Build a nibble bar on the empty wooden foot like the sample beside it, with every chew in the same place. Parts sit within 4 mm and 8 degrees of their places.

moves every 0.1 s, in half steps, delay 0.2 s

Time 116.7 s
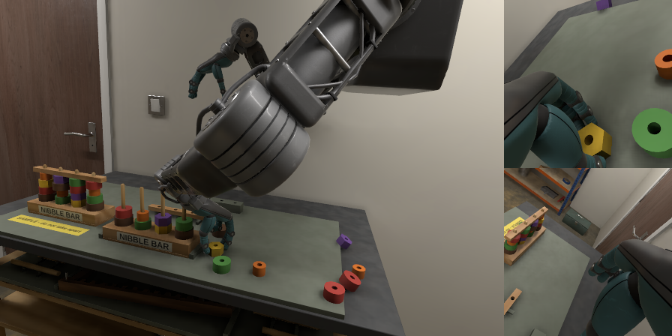C513 R464497490500600501403500526096t515488623i521606624m504606625r487607622e540509526 L483590417500600500424500435034t515480624i523431626m506431625r490460566e500509331

L498430501i499511498m499509497r500500497
L498408501m499511497r500500497
L493396503i499512497r500500497
L486396503499498498500m500510497r500499497e476464481
L475406507499488498500
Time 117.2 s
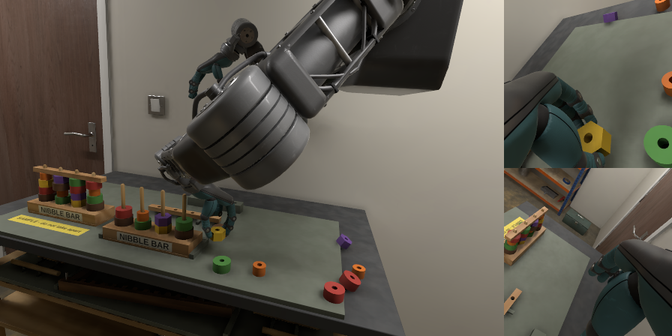C513 R464497490500600500403500526096t515488623i521606624m504606625r487607622e540509526 L483577417500600501424500435031t515476624i524430625m506430625r490460561e498505327

L459420509500476500500r500499497
L447436513500466500500
L434444516500464500500
L422454521500464500500r500499499
L413464524500464500500
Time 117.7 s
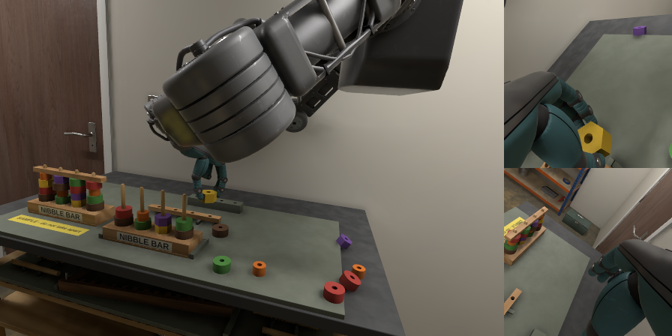C513 R464497490500600500403500526096t515488623i521606624m504606625r487607622e540509526 L474554419500600500435500424031t515477624i524431625m507431625r490458557e494497323

L416476521500462500500
L423484518500462500500
L429490516500462500500
L428492519501462502500
L426494519501462502500
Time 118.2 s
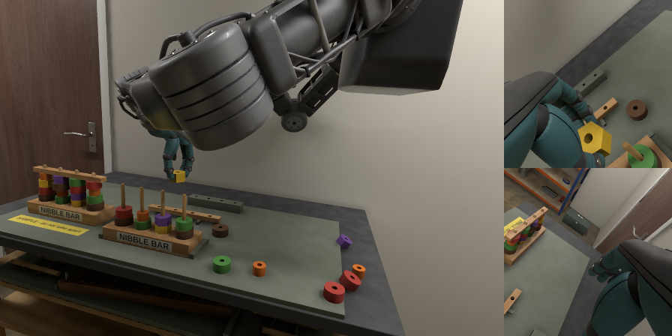C513 R464497490500600501403500526096t515488623i521606624m504606625r487607622e540509526 L454545424500600500464500407031t515477624i524431625m507431625r490457556e489496328

L423498518500462500500
L418498520498462501500
L418498520499464503500
L420500521501464502500
L423500518501466502500e479492536
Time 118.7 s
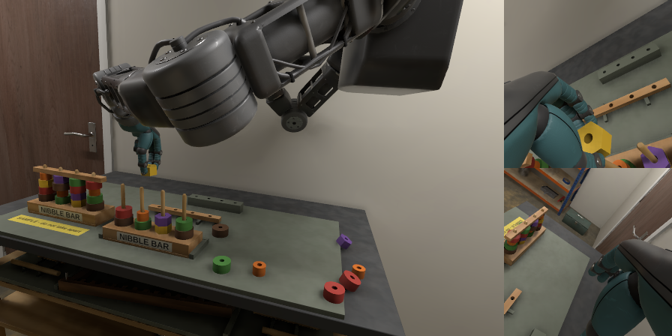C513 R464497490500600501403500526096t515488623i521606624m504606625r487607622e540509526 L434544429501600500498500400031t515477624i524431625m507431625r490457556e485496335

L438500517501472502500
L457500510499482503500
L481502505498490501500
hold
hold
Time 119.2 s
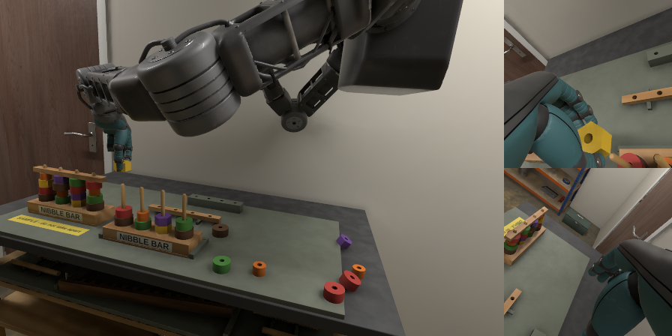C513 R464497490500600501403499526096t515488623i521606624m504606625r487607622e540509526 L416544433500600500524500403031t515477624i524431625m507431625r490457556e480495344

L499500498
L499502498
L504514494501500502500
L512528491501500504500
L512536491
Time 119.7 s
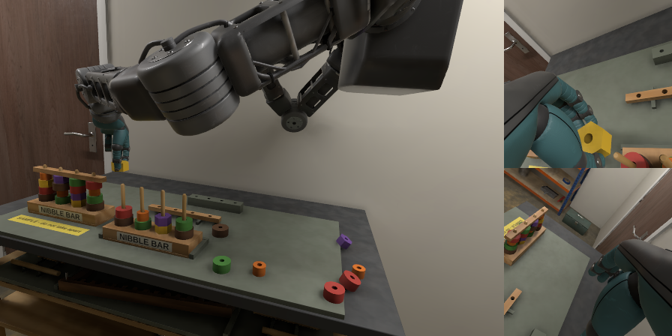C513 R464497490500600501403500526096t515488623i521606624m504606625r487607622e540509526 L415544433500600499526499403031t515477624i524431625m507431625r490457556e480495344

L507536495501500502500
L502532499
L502530499
L500534500
L500544500
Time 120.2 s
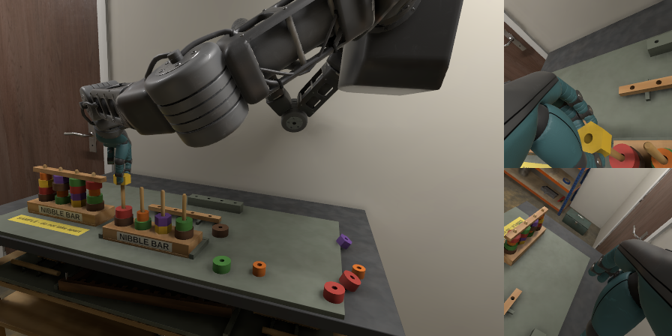C513 R464497490500600501403500526096t515488623i521606624m504606625r487607622e540509526 L417553432498600500526501403031t515477624i524431625m507431625r490457556e483498343

L503556501t503479494r500499500
L500564500t502484496i499508498m500508497
L500556500t501495499i500503499m500503499r500501500
L500538500t500501500i500499500m500499500r500501500
L500518500t499503500i500497500m500497500
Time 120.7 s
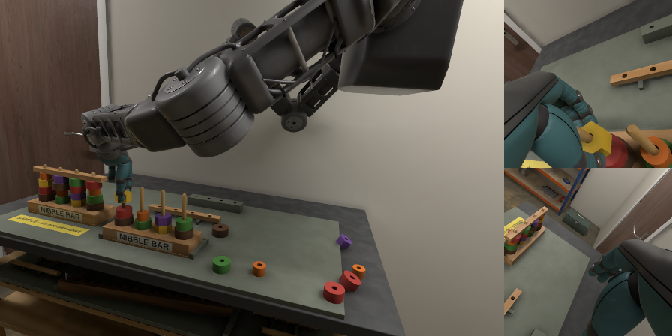C513 R464497490500600501403500526096t515488623i521606624m504606625r487607622e540509526 L417566432498600500526500403031t516477624i524431625m507431625r490457556e485502346

Lt500504500i500495500m500495500
Lt500506500i500493500m500493500r500501504
Lt500504500r500502506
Lr500502508
L500486500
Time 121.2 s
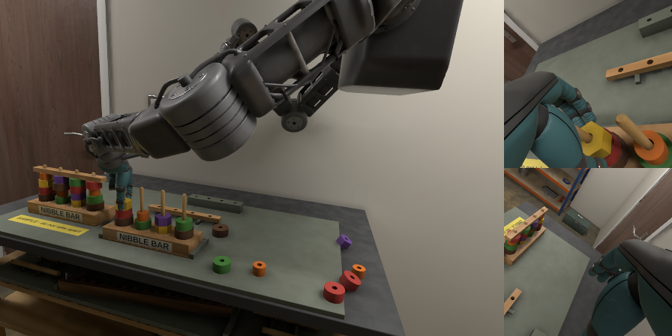C513 R464497490500600501403500526096t515488623i521606624m504606625r487607622e540509526 L417570432498600500526500403044t515483624i524424625m507424625r490458558e486503348

L503466501t500502500i500498500m499498500r500500504
L511438502t500506500i500495500m499495500
L527416505t500505500m500495500e494476462
L548410510e498476454
L569420513
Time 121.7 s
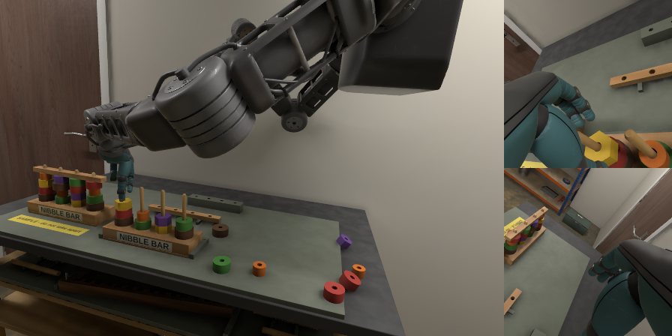C513 R464497490500600501403500526096t515488623i521606624m504606625r487607622e540509526 L419561432498600500526501403054t515488624i524419625m506419625r490460566e485502345

L589452516501500497500
L602488515
L604524516
L601548518
L592564517499500498500
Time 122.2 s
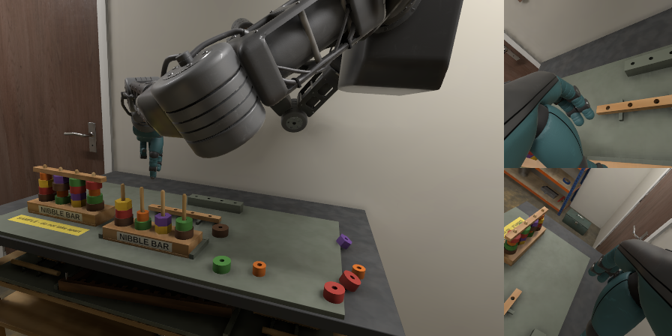C513 R464497490500600500403500526096t515488623i521606624m504606625r487607622e540509526 L440548436498600500526501403057t515489624i524417625m507417625r490460566e488499334

L587572514
L585574515
L584576513501502497500
L582574514
L578574513
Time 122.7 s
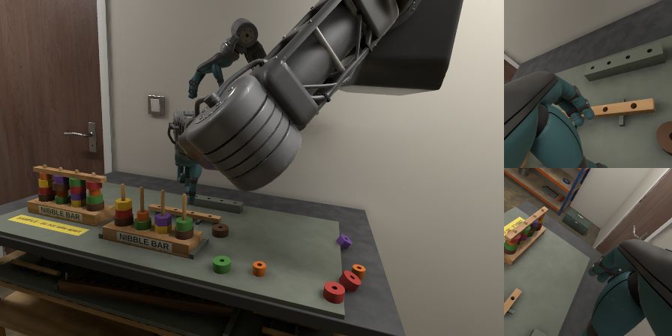C513 R464497490500600501403500526096t515488623i521606624m504606625r487607622e540509526 L464566440499600500526500403057t515489624i524417625m507417625r490460566e498508332

L566562511
L548546510
L525524503
L511510500
hold
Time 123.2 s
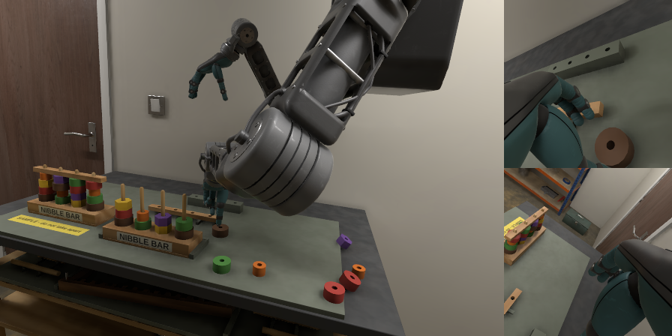C513 R464497490500600501403500526096t515488623i521606624m504606625r487607622e540509526 L480581443500600500526500403057t515489624i524417625m507417625r490460566e508515334

L500500500
hold
L503512501
L509528501t500496500i500503500m500502500
L511538500t500494500i500505500m500505500
L504540500t500494500i500505500m500505500
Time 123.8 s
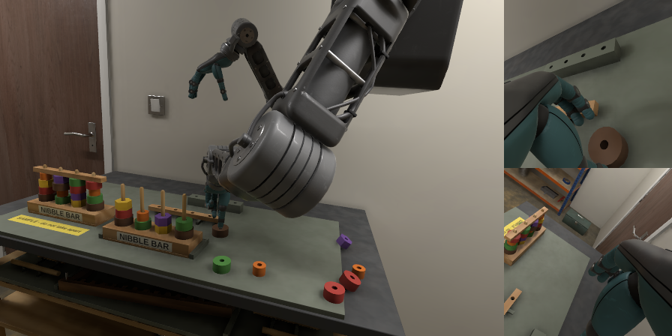C513 R464497490500600501403500526096t515488623i521606624m504606625r487607622e540509526 L481583443500600500526500403057t515489624i524417625m507417625r490460566e509516334

L500530500t500496500i500505500m500505500
Lt500496500i500505500m500505500
Li500505500m500505500
Lt500501500i499500500m500502500
Lt500494499i499502499m500502499
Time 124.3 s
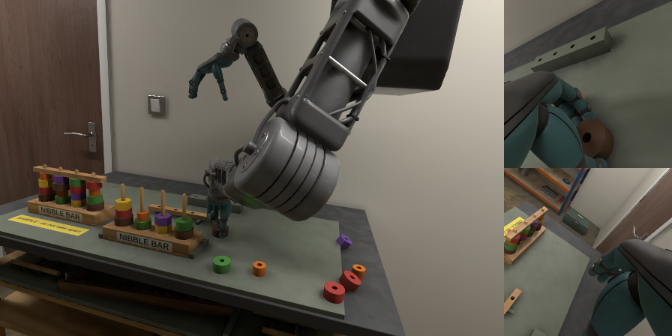C513 R464497490500600501403500526096t515488623i521606624m504606625r487607622e540509526 L482590443500600500525500403043t515483624i524425625m506424625r490460566e511518336

L500498500t501484497i499506499m500505498r500500497
L501496502t502477495i499510498m499509497
L501484502r500500497
L498470501i499512498m500511497r500500497
L486450497
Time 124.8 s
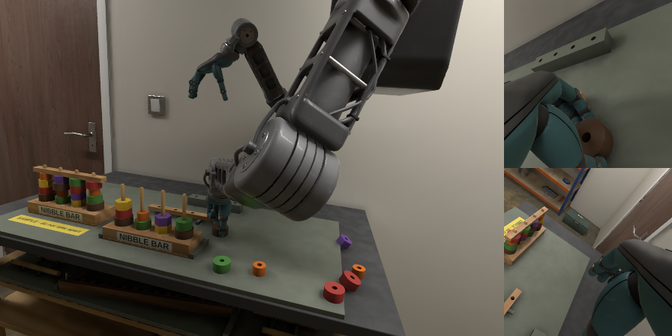C513 R464497490500600501403500526096t515488623i521606624m504606625r487607622e540509526 L483590443500600500525500403040t515481624i524425625m506425625r490460563e511518336

L469430492r500500497
L448422486
L431424481r500499497
L422430480
L418432482
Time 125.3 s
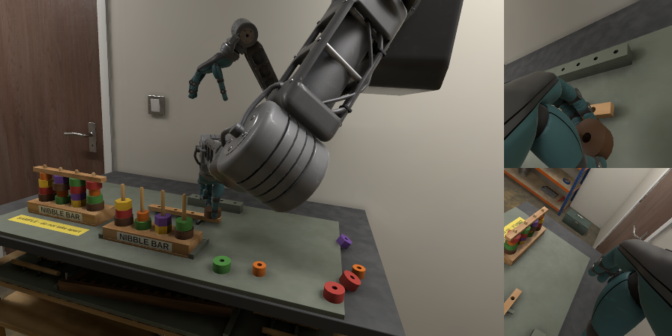C513 R464497490500600500403500526096t515488623i521606624m504606625r487607622e540509526 L475574441499600500525500403040t515481624i524426625m507425625r490460559e506514332

L418432480r500499498
L417432478
L415436479
L413440479
L411446478
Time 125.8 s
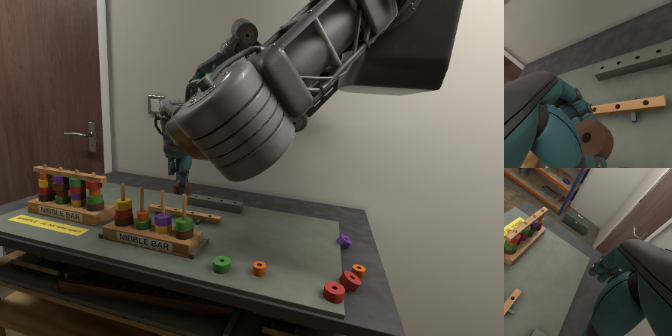C513 R464497490500600501403499526096t515488623i521606624m504606625r487607622e540509526 L453556435500600500525500403040t515481624i524426625m507425625r490458556e495504330

L411454478
L425470481
L443484485500498500500
L467496491
hold
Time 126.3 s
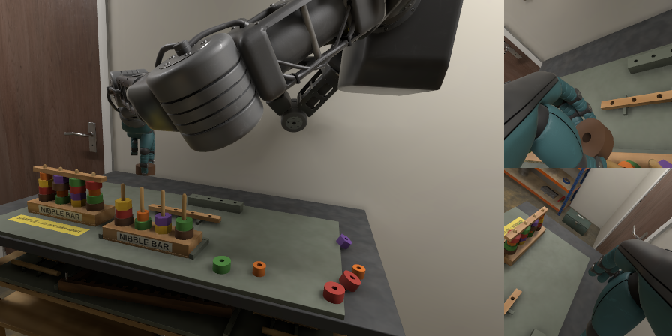C513 R464497490500600501403499526096t515488623i521606624m504606625r487607622e540509526 L432544430500600500525500403040t515481624i524426625m507425625r490458556e487497332

hold
hold
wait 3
L500502500
hold
hold
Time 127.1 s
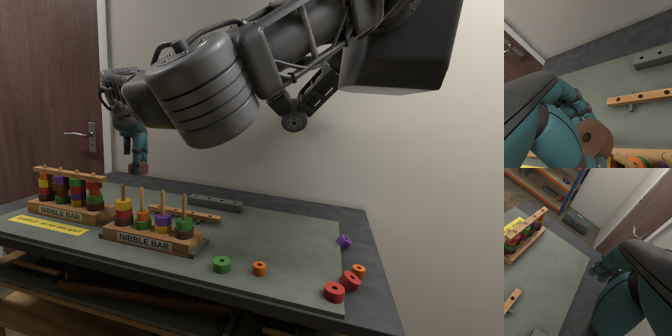C513 R464497490500600501403500526096t515488623i521606624m504606625r487607622e540509526 L429544429500600500526500403040t515481624i524426625m507425625r490458556e486497333

hold
L509512495499500498500
L513526489500500496500
L513536489
L506536493e507504495
L506534498
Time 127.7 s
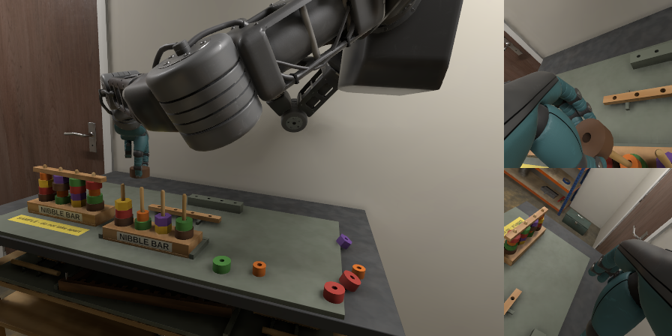C513 R464497490500600501403500526096t515488623i521606624m504606625r487607622e540509526 L431547428501600500526500403040t515481624i524426625m507425625r490458556e487497332

L502530499
L503534501
L503542501
L504556499
L504566500t501484497i499508499m499508498r500499500
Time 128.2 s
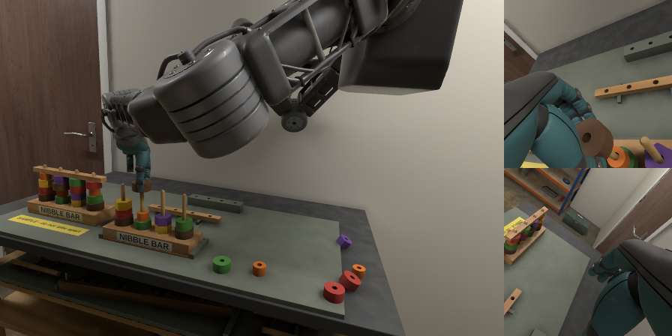C513 R464497490500600501403500526096t515488623i521606624m504606625r487607622e540509526 L432556428502600501526500403040t515481624i524426625m507425625r490458556e489499333

L504558500t500495500i500503500m500503500
L504540500t500501500i500499500m500499500r500501500
L502518499t501503500i500497500m500497500r500501500
Lt501504500i500495500m500495500
Lt500507500i500492500m500492500r500501504
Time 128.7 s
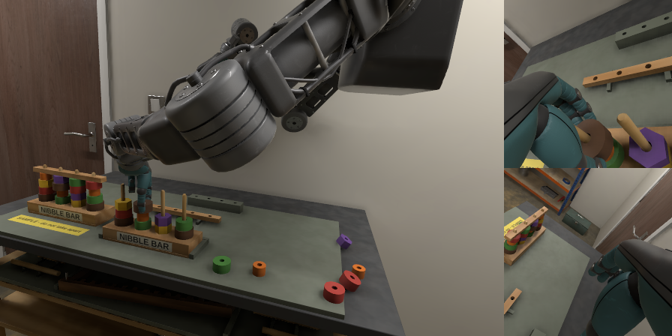C513 R464497490500600501403500526096t515488623i521606624m504606625r487607622e540509526 L433570427502600501526500403042t514482624i524425625m506424625r490457556e491504336

Li500494500m500495500r500502507
Lt500503500r500501508
hold
Lr500500503
L498498501r500500502
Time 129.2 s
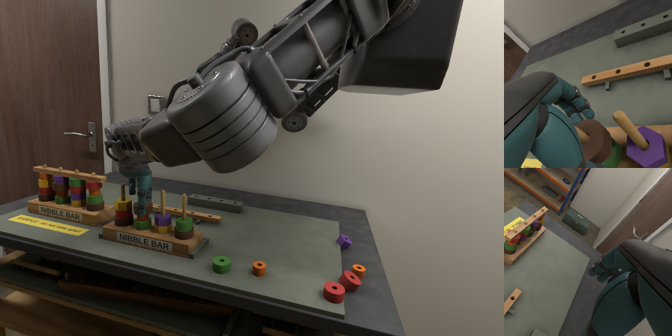C513 R464497490500600501403500526096t515488623i521606624m504606625r487607622e540509526 L433570427502600501526500403057t515490624i524417625m506417625r490460562e491504336

hold
hold
hold
L500480500
L504458499t500499500
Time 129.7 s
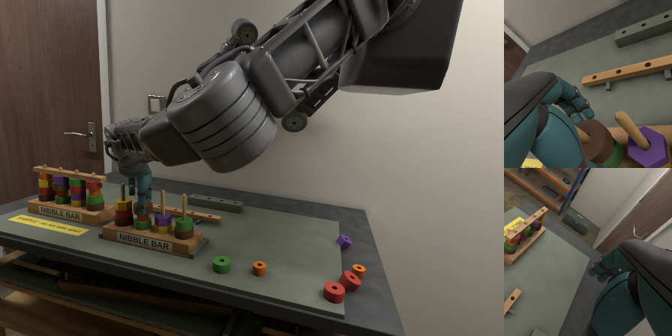C513 R464497490500600501403500526096t515488623i521606624m504606625r487607622e540509526 L433570428502600501526500403057t515490624i524417625m506417625r490460566e491504336

L516430492t500493500i499503500m500503500r500500499
L537420484t500497500i500503500r500500501
L567432473t500492500i500504500m500504500r500500499
L589456464t500501500i500501500m500501500r500500501
L603476457
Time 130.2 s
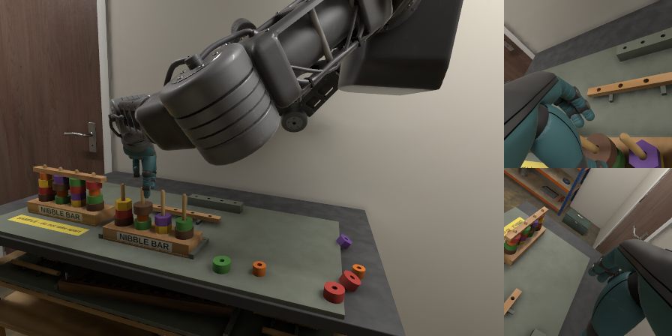C513 R464497490500600500403500526096t515488623i521606624m504606625r487607622e540509526 L438555425501600501526500404051t515485624i524420625m506419625r490460566e491500330

L605486456i500499500m500499500
L605496456
L606506458
L605516456
L603524457
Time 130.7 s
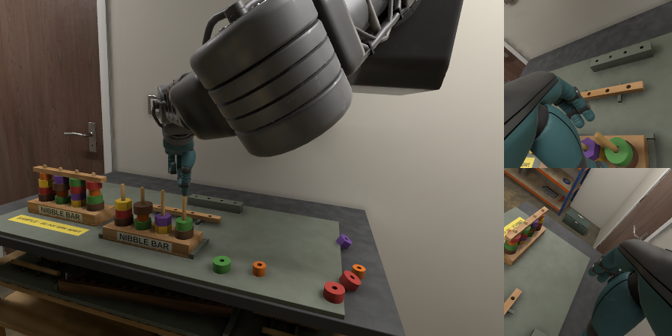C513 R464497490500600500403500526096t515488623i521606624m504606625r487607622e540509526 L465551415501600500526500403051t515486624i524420625m506420625r490460567e503493311

L602530457500500500500
L600534460
L600538458
L600542458
L600542458
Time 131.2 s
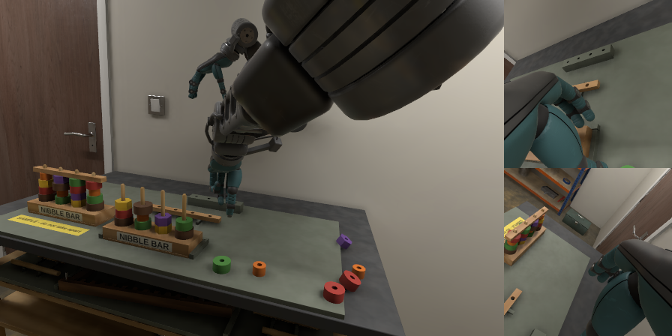C513 R464497490500600500403500526096t515488623i521606624m504606625r487607622e540509526 L491558404501600500526500403051t515486624i524420625m506420625r490460567e516484297

L598542461
L598542459
L598542459498500501500
L598542459e534490487
L598542461
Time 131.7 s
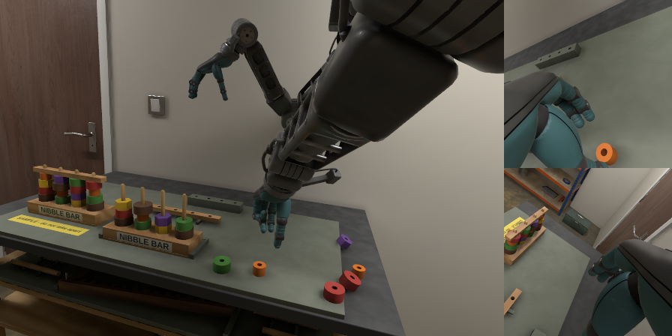C513 R464497490500600500403500526096t515488623i521606624m504606625r487607622e540509526 L518569393501600500526500403051t515486624i524420625m506420625r490460567e526477291

L596540460
L591538464
L572530469
L552522478
L525512488
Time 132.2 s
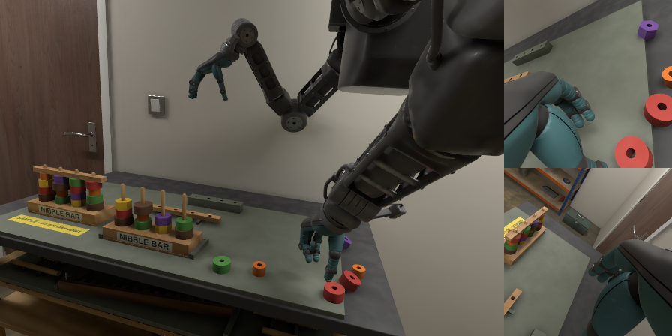C513 R464497490500600500403500526096t515488623i521606624m504606625r487607622e540509526 L542580383501600500526499403051t515486624i524420625m506420625r490460567e537476289

hold
hold
hold
L504516499
L508534499501500502500t500495500i500505500m500505500
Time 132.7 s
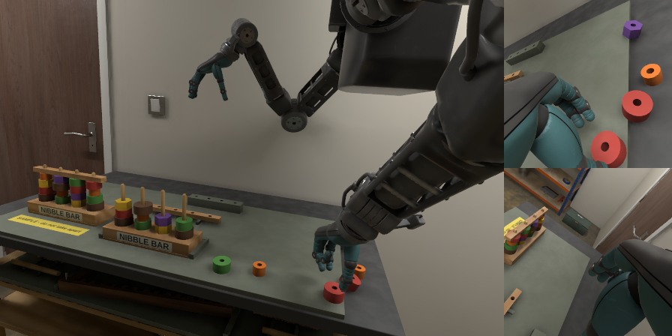C513 R464497490500600501403500526096t515488623i521606624m504606625r487607622e540509526 L547582381500600499526499403051t515486624i524420625m506420625r490460567e541476288

L509542501
L503538501t500495500i500505500m500505500
L500524500t500496500i500505500m500505500
L500510500t500496500i500505500m500505500
Lt500496500i500505500m500505500
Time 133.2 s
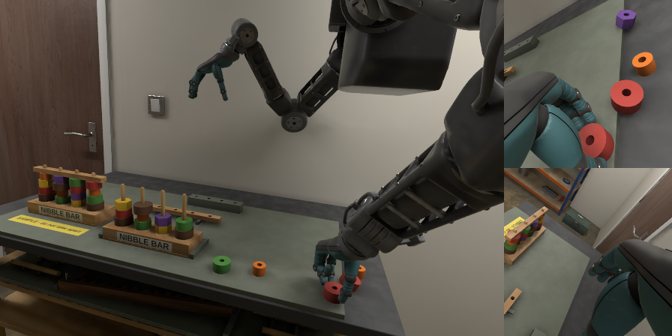C513 R464497490500600501403500526096t515488623i521606624m504606625r487607622e540509526 L548590381500600500526500403041t515481624i524425625m506425625r490460567e546481290

Lt500501500i500500499m500505500
L498498501t501493499i499504499m500503499r500500499
L483492506t501483497i499507499m500505498r500500497
L464482513i499507499
L443468524m500506498r500500497
L427458532i499509498m500508497r500500497
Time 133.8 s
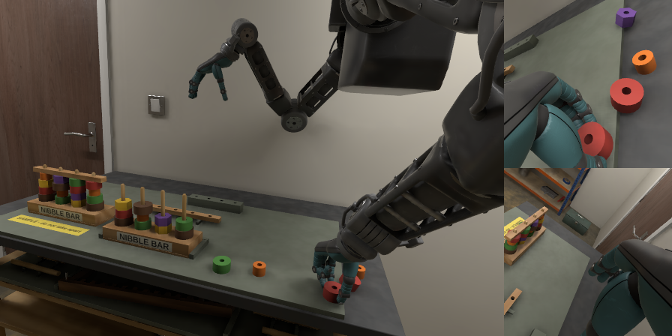C513 R464497490500600501403500526096t515488623i521606624m504606625r487607622e540509526 L547590381500600500526500403035t515480624i524429625m506430625r490460565e545482290

L416452538r500500497
L412450539t501484497r500500497
L410450538
L408452539m500507498r500499497
L410452540
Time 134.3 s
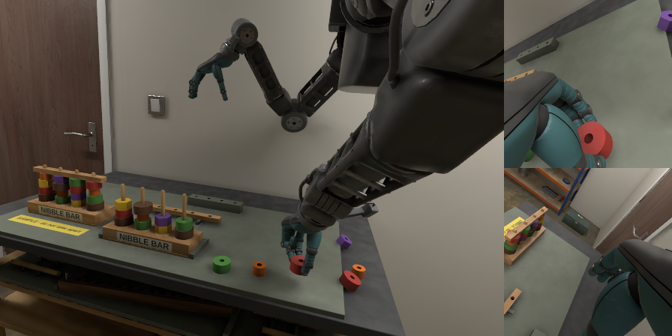C513 R464497490500600501403499526096t515488623i521606624m504606625r487607622e540509526 L528579390500600500526500403034t515479625i524429625m506430625r490460560e532481291

L410450540
L410450540r500499498
L410450540
L410450540
L410450538
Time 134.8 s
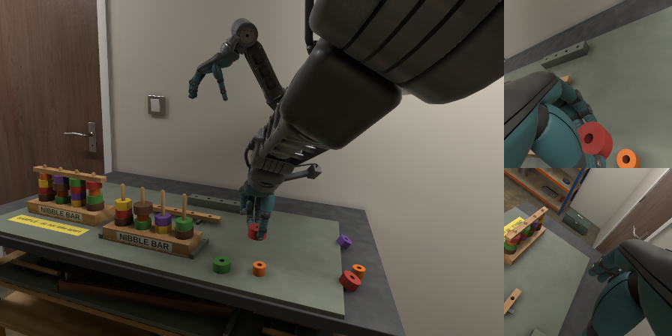C513 R464497490500600501403499526096t515488623i521606624m504606625r487607622e540509526 L504566400500600500526500403034t515479625i524429625m507430625r490458557e520481294

L410452540
L410454540
L407458542
L405462542500500500500e447518546
L405466542
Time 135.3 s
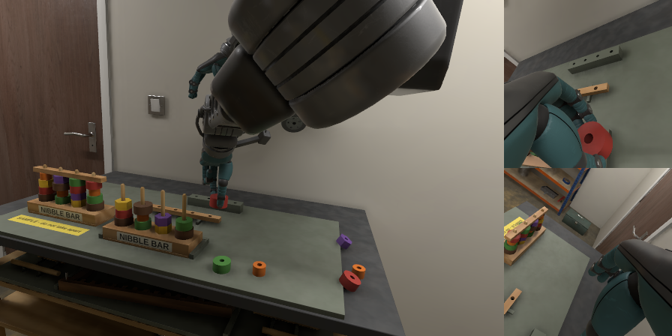C513 R464497490500600501403500526096t515488623i521606624m504606625r487607622e540509526 L481553410500600500526500403034t515479625i524429625m507430625r490458556e509486302

L402472541t502483496i499509498r500499500
L405480542500500500500t502482496i499510498m499508498
L410486540t502480495i499511498m499509498
L427492532t503478494i499512497m499510497
L448496522
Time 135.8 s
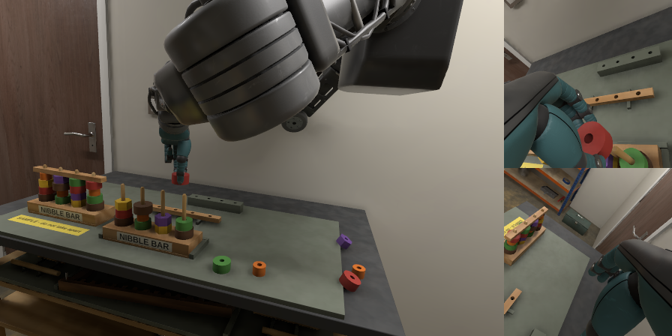C513 R464497490500600501403499526096t515488623i521606624m504606625r487607622e540509526 L456545421501600500526500403034t515479625i524429625m506430625r490457556e496492315

L474500510
L491500504t502478494i498512497
hold
hold
L505514496501500497500
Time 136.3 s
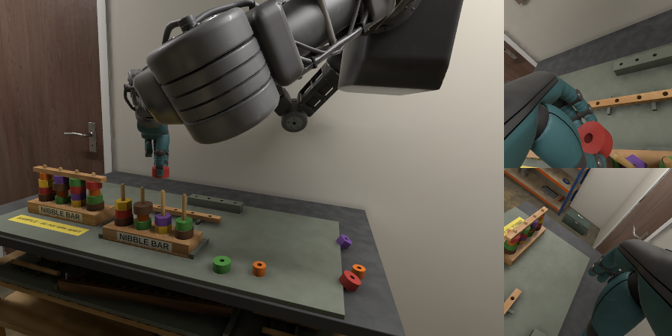C513 R464497490500600501403500526096t515488623i521606624m504606625r487607622e540509526 L444544426501600500526500403033t516478624i524429625m505430625r490457556e490494323

L509530490503500497500
L509538490503500497500
L506536493
L504532499
L502530499
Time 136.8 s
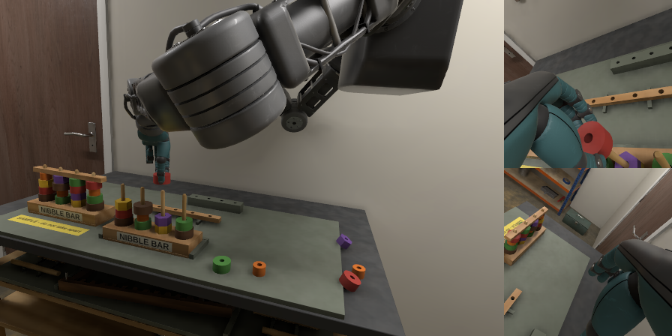C513 R464497490500600500403500526096t515488623i521606624m504606625r487607622e540509526 L446549425502600502526501403033t516478624i524429625m505430625r490457556e492495322

L502534499
L501542497t501479494m501510497
L503558497
L503564497t500484496i499509498m500507498
L503556497t500494499i500503499m499503499
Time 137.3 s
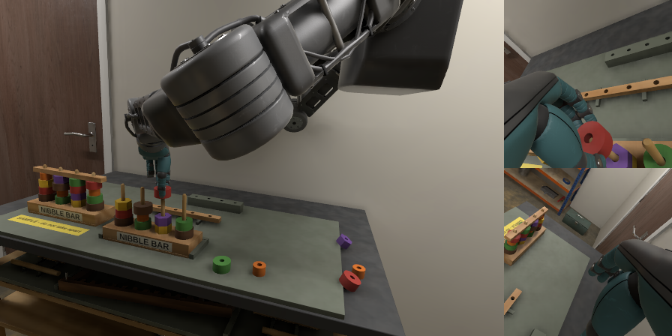C513 R464497490500600501403500526096t515488623i521606624m504606625r487607622e540509526 L446558424502600502526501403034t515478624i524429625m506430625r490457556e494498323

L503538497t501501500i500499500m499499500
L501520497t501503500i500497500m500497500
Lt501505500i500495500m500496500
Lt500508500i499491500m500491499r500502504
Lt500506500i499494500r500501505
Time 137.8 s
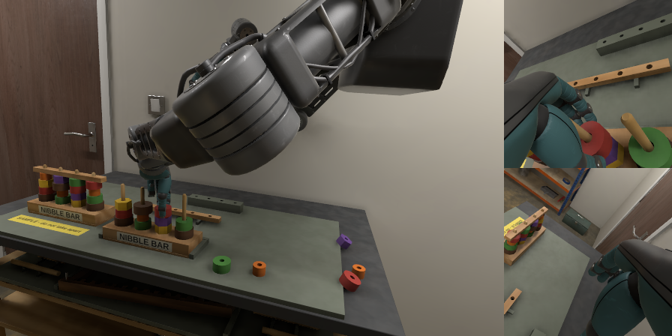C513 R464497490500600501403500526096t515488623i521606624m504606625r487607622e540509526 L447570424502600502526501403038t515480624i524427625m505428626r490457556e496501325

Lt500503500m501496500r500501505
L500486500r500501505
L500468500r500501505
L504440499
L515416494t500498500i500501500m500501500
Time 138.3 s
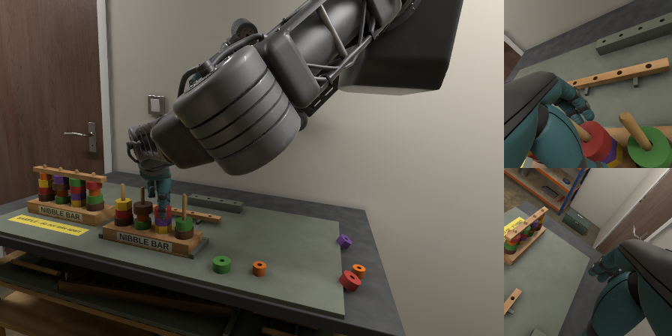C513 R464497490500600501403500526096t515488623i521606624m504606625r487607622e540509526 L447569424502600502526501403053t515487624i523419625m506419625r490459562e496501325

L539412485t500495500i500505500m500505500
L566428471t500495500m500505500
L588464462t500495500i500505500m500504500
L597498457t500495500i500502500
L600528458500500500500t500501500
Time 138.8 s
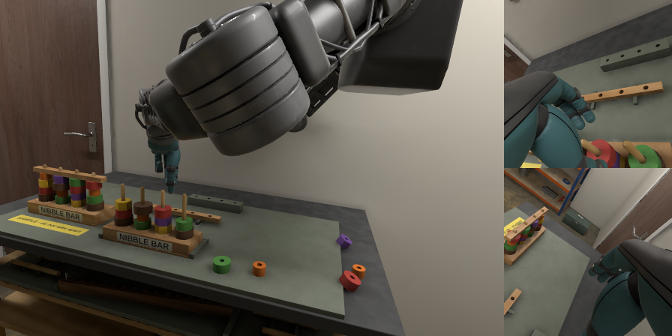C513 R464497490500600500403500526096t515488623i521606624m504606625r487607622e540509526 L454551421502600502526501403045t515483624i523423625m506424625r490459566e497494316

L596548460498500501500t500493499i500504499m500505499r500500499
L590558462t500501500i500501500m500501500r500501500
L587564463t500501500m500499500
L585568464r500500501
L583570465499502503500i500499500
